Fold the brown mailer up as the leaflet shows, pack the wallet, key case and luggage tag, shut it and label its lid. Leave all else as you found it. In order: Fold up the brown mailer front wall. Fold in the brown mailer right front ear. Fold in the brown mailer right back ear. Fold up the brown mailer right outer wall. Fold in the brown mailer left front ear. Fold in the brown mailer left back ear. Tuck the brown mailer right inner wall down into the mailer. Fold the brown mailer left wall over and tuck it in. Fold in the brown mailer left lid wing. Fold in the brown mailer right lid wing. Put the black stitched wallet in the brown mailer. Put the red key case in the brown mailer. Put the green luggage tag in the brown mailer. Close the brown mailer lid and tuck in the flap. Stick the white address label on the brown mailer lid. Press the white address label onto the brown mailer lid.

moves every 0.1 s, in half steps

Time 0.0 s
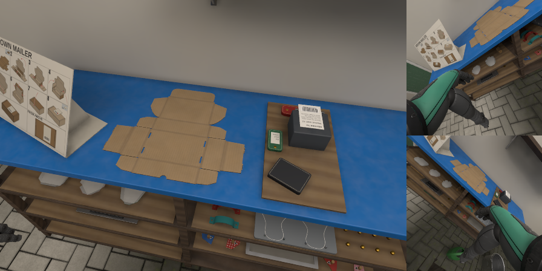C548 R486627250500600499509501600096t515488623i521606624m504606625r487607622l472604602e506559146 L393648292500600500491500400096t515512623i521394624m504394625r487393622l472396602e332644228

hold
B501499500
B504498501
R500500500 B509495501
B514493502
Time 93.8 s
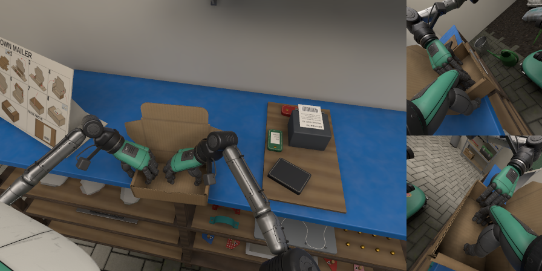C548 R484674360499600501401499514060t514508624i521584625m504584625r487584621l472587609e542641285 L452673361500600501402500520020t516467623i521432625m504432624r487434622l472435609e371646314

Lt501484495i499517495m500505499r501504499
Lt501483494i500517495m500505499r500504499l500501500
Lt501483494i500516495m500505499
Lt501483494i500516495r500503499l501502500
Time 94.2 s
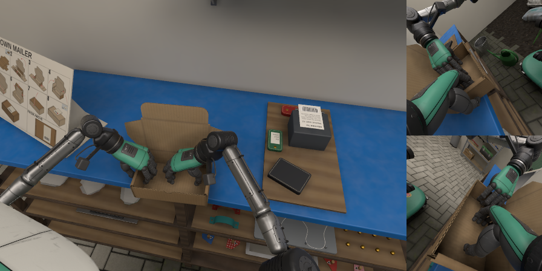C548 R484674360499600501401499514060t515508624i521583625m504584625r487584621l472587609e542641285 L451674361500600501402500519012t516464622i521437625m504437624r487438621l472436609e371646314

Lm500504499r500503499
Lt500484494r500501500l500502500
Lt500483494i499513496l500502500
Li499513496m500502500r500501500l500502500
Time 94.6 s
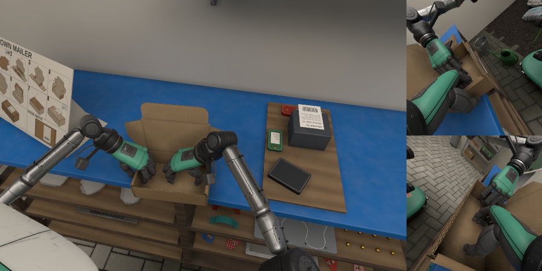C548 R484674360499600501401499514060t515508624i521583625m504584625r487584621l472587609e542641286 L450674361500600501402500519006t516461622i522441624m504440623r487439621l472438609e371646314

Lm500502500l500502500
Lt501484494m500503500l500502500
Lt501483494i498512496l500502500
Lt501482493m501503499l500502500
Li499513495
L502502504t501481492i500514495m500503499l500502500
hold
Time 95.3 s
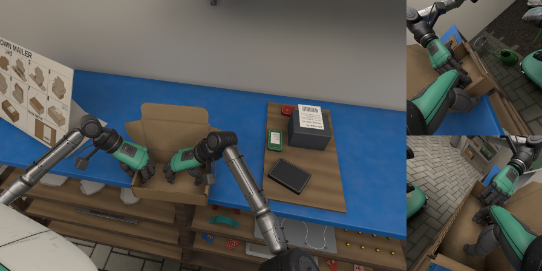C548 R484674360499600501401499514060t514508624i521583625m504584625r487584621l472587609e542641285 L450673361500600501402500519004t515461623i521442625m504442623r488441620l472442609e371646314

hold
Lm500504499
hold
L502502504
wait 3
Lt500488496i499508497m500502499
Lt500498500i500501500m500501500
Lt500501500i500499500m500499500r500499500l500499500
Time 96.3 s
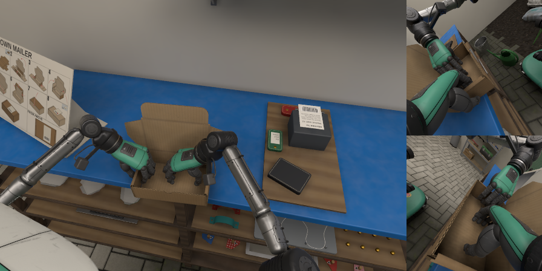C548 R484674360499600501401499514060t514508624i521583625m504584625r487584621l472587609e542641285 L450673361500600501402500519006t515463624i522441625m504442624r488441620l472443609e371646314

Lt500501500i500499500m500498500r500498500l500498500
Lt500502500i500498500m500498500r500497500l500497500
Li500498500m500497500r500497500l500497500
Lt500509500i500493500m500492501r500492501l499490500
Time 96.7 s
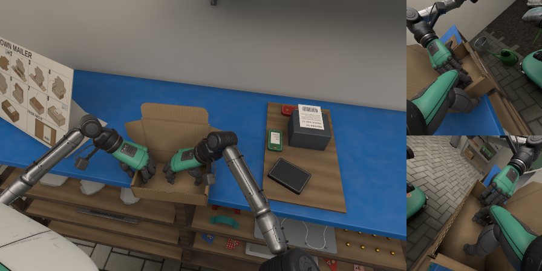C548 R484674360499600501401499514060t514508624i521583625m504584625r487584621l472587609e542641285 L450673361500600501402500519011t515465624i522438625m504438624r487437620l472439609e371646314

Lt500510501i500492500m500492501r500492501l499488500
Lr500495501l500491500
Lt500505500i499497500l501496500
Lm500499500
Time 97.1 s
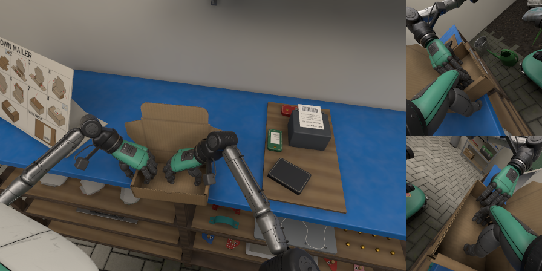C548 R484674360499600501401499514060t514508624i521583625m504584625r487584621l472587609e542641285 L450673361500600501402500519028t515475624i521431626m504431625r487431622l472429609e371646314

hold
L501498502t500504500i500497500m500496500r500497500l500497500
L503488501t500505500i500495500m500495500r500495500l500495500
L503478503498500496500r500495500
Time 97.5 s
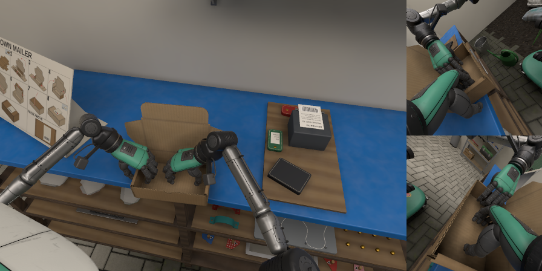C548 R484674360499600501401499514060t514508624i521583625m504584625r487584621l472587609e542641285 L451672361500600501402500519037t515479624i521427626m504427625r487427622l472425609e371645314

L500470504498498490500
L495470504496498482500
L493472503494496472500
L493474503493496466500
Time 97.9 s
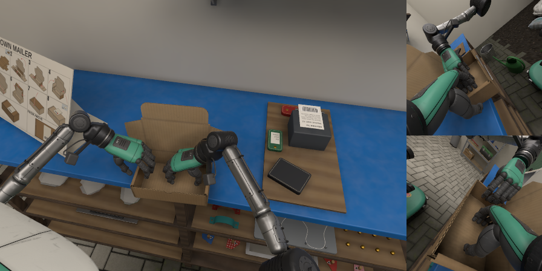C548 R484674360499600501401499514060t514508624i521583625m504584625r487584621l472587609e542641285 L450665361515599498403515517039t515480624i521426626m504426625r487425622l472424609e369646313

L491474504493494461500
L491474504493494461500
L488478503493494461500
L485486505493496461500
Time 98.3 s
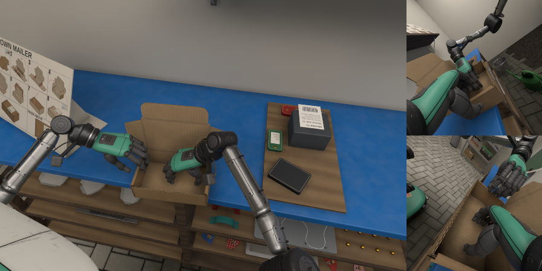C548 R484674360499600501401499514060t514508624i521583625m504584625r487584621l472587609e542641285 L449660361541591496410541512039t515480624i521426626m504426625r487425622l472424609e365651307

L475504507493496461500
L473520508493496466500
L483530506
L495532502
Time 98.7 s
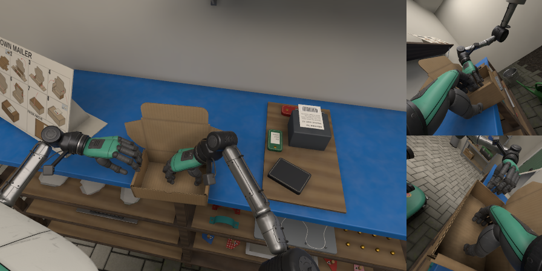C548 R484674360499600501401499514060t514508624i521583625m504584625r487584621l472587609e542641285 L445662362557582494419557509039t515480624i521426626m504426625r487425622l472424609e364656300

L501530502
L502526504
L502520504498500501500
Lm501503500
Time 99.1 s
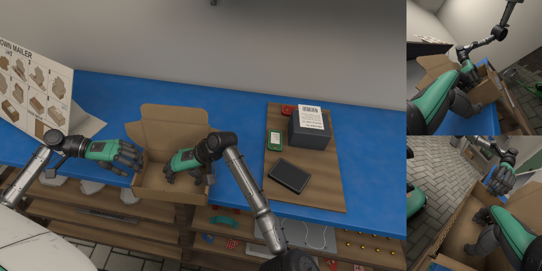C548 R484674360499600501401499514060t514508624i520583625m504584625r487584621l472587609e542641285 L445665362558581494419558509042t515480624i521423626m504423626r487424621l472424609e364657299

Li500504500
Lm501504499r500502500
Lt500503500i500502499m500502499r500499500l500497500
L499494503
L499470503r500498500l500497500
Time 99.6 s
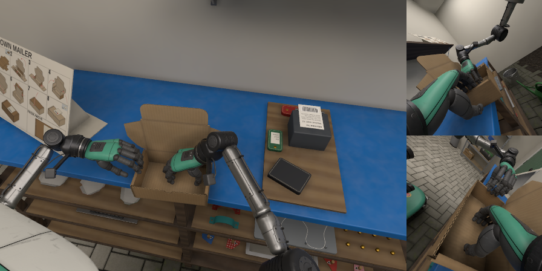C548 R484674360499600501401499514060t514508624i521583625m504584625r487584621l472587609e542641285 L445665362558581494419558509045t515482624i521423625m504422625r487423621l472421609e364657299

L491460509489492500500
L479466516479480498500i500499500m500499500
L470480520471474498500
L466482522471472498500
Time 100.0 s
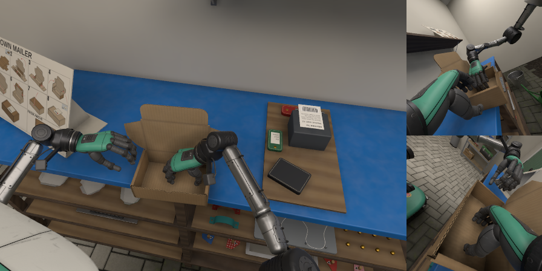C548 R484674360499600501401499514060t514508624i521583625m504584625r487584621l472587609e542641286 L441658364559580491419558493045t515483624i521424625m504423625r487422621l472420609e361656298

L468484521470472496500
L468484521470472496500
L467484524470472496500
L468484526471472498500
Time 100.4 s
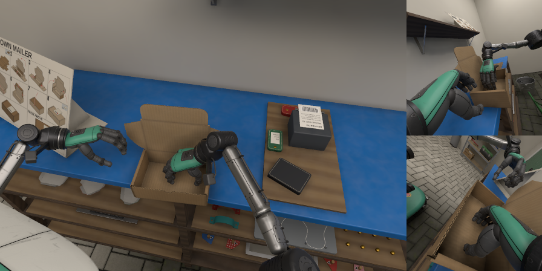C548 R484674360499600501401499514060t514508624i521583625m504584625r487584621l472587609e542641285 L434653368564576486426556463045t515483624i521423625m504423625r487422621l472420609e357655295

L473484532471472498500
L482486537471472498500
L490490542470472496500
L500492544472474495500
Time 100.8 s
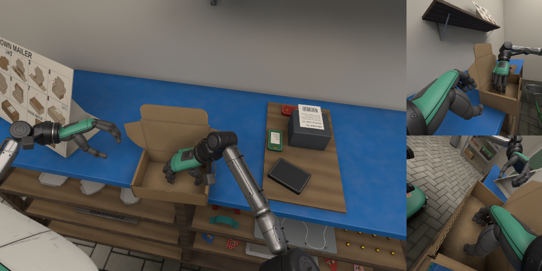C548 R484674360499600501401499514060t514508624i521583625m504584625r487584621l472587609e542641285 L431650374568571484436547439045t515483624i521423625m504423625r487422621l472420609e354653296

L505496546472472497500
L507496545471472498500e497486517
L506496543471472498500e497484517
L506498543470472496500
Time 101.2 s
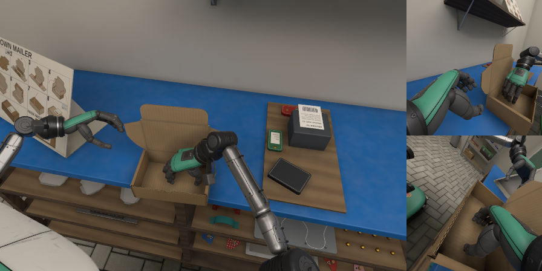C548 R484674360499600501401499514060t514508624i521583625m504584625r487584621l472587609e542641286 L432649383573567483451534420045t515483624i521423625m504423625r487422621l472420609e354651299

L506500543471472498500
L506500541471472498500
L506498541472472497500
L506498541472470495500
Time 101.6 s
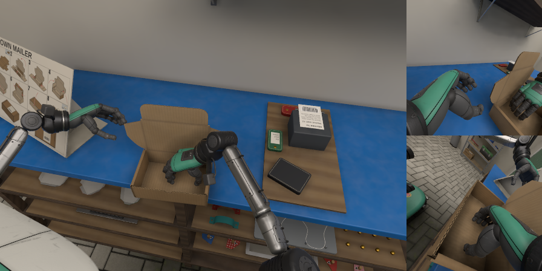C548 R484674360499600501401499514060t514508624i521583625m504584625r487584621l472587609e542641285 L433648390577561485468518407045t515483624i521423625m504423625r487422621l472420609e355648302

L510500537470472496500
L515502533471472498500
L522500525478478499500
L530500517487486499500
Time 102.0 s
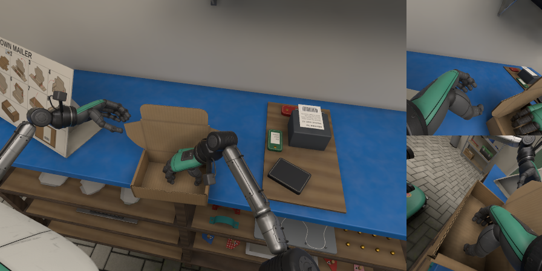C548 R484674360499600501401499514060t514508624i521583625m504584625r487584621l472587609e542641285 L436647396581558488485501401045t515483624i521423625m504423625r487422621l472420609e357646306

L535500509
L538502501
L537502499
L537502494t500502500i500498500m500498500r500499500l500498500
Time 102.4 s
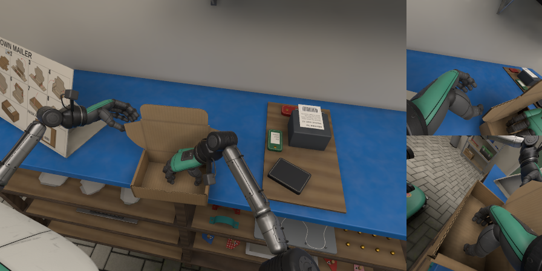C548 R484674360499600501401499514060t514508624i521583625m504584625r487584621l472587609e542641285 L443647396581557488486500401045t515483624i521423625m504423625r487422621l472420609e361647308

L525506478t500503500i500497500m500497500r500498500
L508510455m500498500
L504510441t500504500i500497500m500497500r500497500l500498500
L512506440t500502501i500500501m500500501r500500501l501500500
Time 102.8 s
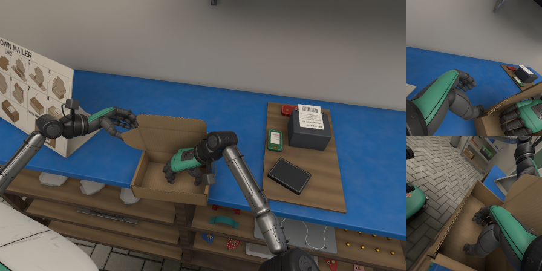C548 R484674360499600501401499514060t514508624i521583625m504584625r487584621l472587609e542641286 L446648386581558489486500401050t514484624i521420625m504419625r487419621l472417609e358649304

L525502449r500501500
L533502461t501502501i500502500m500501500l500501500
L537502475t502503501i500503500m500503500r500502500l500502500
L535502486t503501501i500502500l500501500
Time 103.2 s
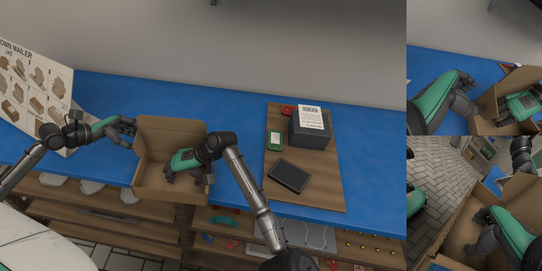C548 R484674360499600501401499514060t515508624i521583625m504584625r487584621l472587609e542641286 L451648379581557489486500401044t513481624i521422626m504422626r487421622l473419609e357651301

L539502493t503500500i500501500m500501500r500504500l500504500
L541502499t503492498i500504499m500502499r500506500l500506500
L536502501t503486497i500508499m500504499
L528502503t503483497i500509499m500505499r500504500l500504500
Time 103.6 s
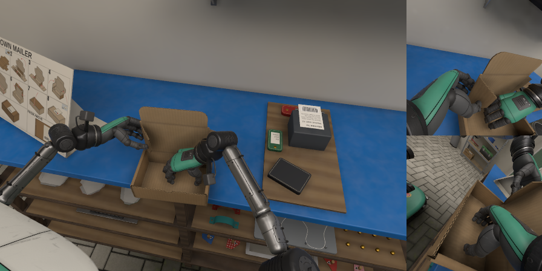C548 R484674360499600501401499514060t514508624i521583625m504584625r487584621l472587609e542641285 L457648378581557488485500401034t514474623i521427625m504424625r487427622l473424609e361652303

L520502504t501495500i500503500m500501500
L518502505t501501501m500502500r500504500l500504500
L516504506t501502501i500500501m500502500r500504500l500504500
L514504507i500501500
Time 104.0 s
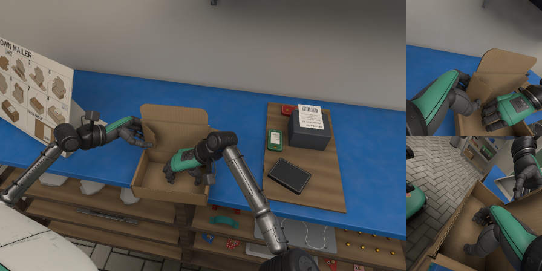C548 R484674360499600501401499514060t514508624i521583625m504584625r487584621l472587609e542641285 L461648378581557488486500401025t514470623i521430625m504428625r487431622l472429609e363652304

L514504507i500502500m500502500r500502500l500502500
L514502507t501498500m500502500r500502500l500502500
L511502506i500502500l500502500
L508502507
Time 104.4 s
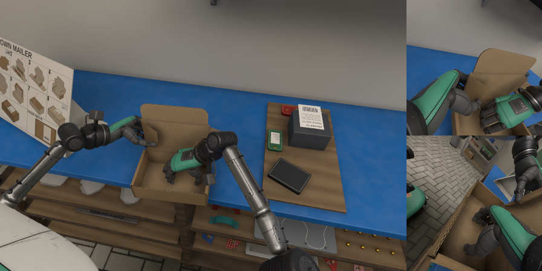C548 R484674360499600501401499514060t514508624i521583625m504584625r487584621l472587609e542641285 L463648379581557488486500401022t514469623i521433625m504430624r487434622l472432609e365653305

L508504507t501496499i500502499m500501500r500501500l500502500
L508502507t501495499i500502499m500502500r500502500
Lt501494499i500502500
Lt501494499i500502500m500502500
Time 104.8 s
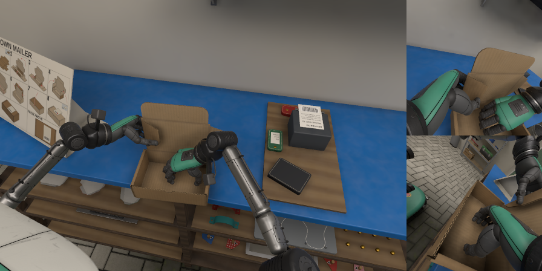C548 R484674360499600501401499514060t514508624i521583625m504584625r487584621l472587609e542641285 L464648379581557488486500401017t514465622i521435624m504432624r488435622l472433609e366653305

Lt502494499i500503500m500502500r500501500l500501500
L502504504t502493498i500504499m500503499r500501500l500502500
Lt502492498i500505499m500503500r500502500
Lt501497499i500502499m500501500l500502500
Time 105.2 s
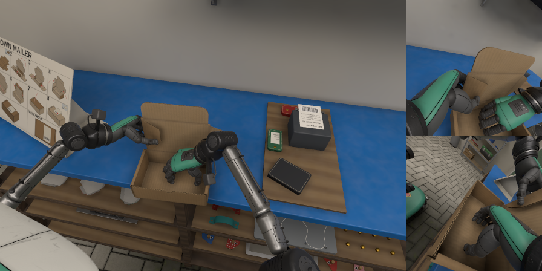C548 R484674360499600501401499514060t514508624i521583625m504584625r487584621l472587609e542641285 L464648379581557488486500401009t515461622i521438624m504435624r488437622l472435609e366653305

L501502502t500499500i500502500m500501500r500502500
Lt500499500m500501500l500502500
hold
Lt501497499r500501500
Lt501496499i500503499m500501500
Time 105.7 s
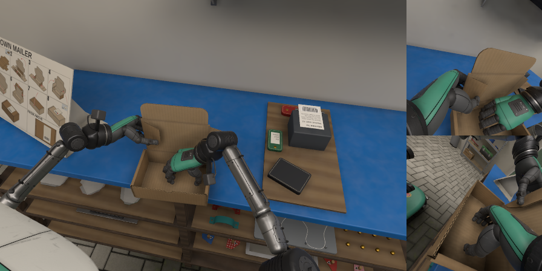C548 R484674360499600501401499514060t514508624i521583625m504584625r487584621l472587609e542641285 L464648379581557488486500401010t515462622i521438624m504436624r488438622l472437609e366653305

Lr500501500l500501500
hold
Lr500501500
hold
